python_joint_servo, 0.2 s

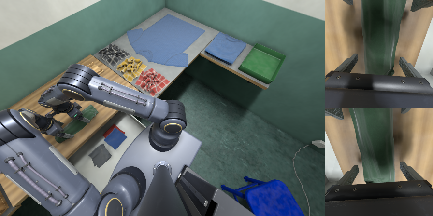R joints -32 73 -16 59 -3 58 -57, 572 46 854, 0 0 -100, 100 -9 0, 110. L joints -26 66 -43 74 24 52 -106, 580 167 853, -1 0 -100, -100 10 1, 110. Torso joints 542. Base. Head -55 66. Camera 8 -48 1533, 23 -33 -91, -82 -57 0
right.servo_j([-0.552, 1.273, -0.278, 1.028, -0.061, 1.008, -0.996])
right.gripper.move(0.110)
left.servo_j([-0.455, 1.148, -0.748, 1.289, 0.416, 0.911, -1.856])
left.gripper.move(0.110)
torso.move(0.542)
base.move(0.000, 0.000, 0.000)
head.move(-0.959, 1.151)

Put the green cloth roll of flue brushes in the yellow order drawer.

right.servo_j([-0.543, 1.297, -0.276, 1.024, -0.061, 0.984, -0.996])
left.servo_j([-0.445, 1.172, -0.746, 1.290, 0.434, 0.888, -1.868])
head.move(-0.957, 1.152)
